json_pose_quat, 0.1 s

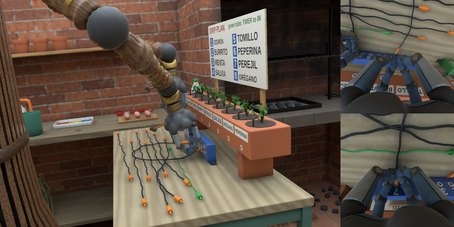R 656 -118 35, 26 1 -97, 67 72 19, 1, tips 0 -13 177, 9 -3 175, 2 8 175, -10 -5 175. L 642 78 145, 5 1 -100, -80 60 -4, 5, tips 0 12 178, 11 -2 179, -2 -12 179, -12 0 179. Base. Camera 402 -1271 434, 15 97 -20, 98 -17 -9
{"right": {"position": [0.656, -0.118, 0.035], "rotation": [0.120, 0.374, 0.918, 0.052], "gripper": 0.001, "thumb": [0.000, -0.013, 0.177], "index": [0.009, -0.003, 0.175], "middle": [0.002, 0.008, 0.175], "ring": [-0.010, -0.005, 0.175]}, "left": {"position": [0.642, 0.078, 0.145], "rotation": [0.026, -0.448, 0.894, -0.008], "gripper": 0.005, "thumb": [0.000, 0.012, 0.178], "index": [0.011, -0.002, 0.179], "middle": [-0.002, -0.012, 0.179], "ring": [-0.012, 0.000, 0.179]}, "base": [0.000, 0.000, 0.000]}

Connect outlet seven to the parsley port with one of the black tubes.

{"right": {"position": [0.667, -0.121, 0.037], "rotation": [0.129, 0.373, 0.917, 0.056], "gripper": 0.000, "thumb": [0.000, 0.012, 0.160], "index": [-0.022, 0.000, 0.150], "middle": [0.000, -0.023, 0.149], "ring": [0.022, 0.000, 0.149]}, "left": {"rotation": [0.025, -0.448, 0.894, -0.008], "gripper": 0.001, "thumb": [0.000, 0.010, 0.177], "index": [0.006, -0.003, 0.177], "middle": [-0.001, -0.008, 0.176], "ring": [-0.006, 0.001, 0.176]}}
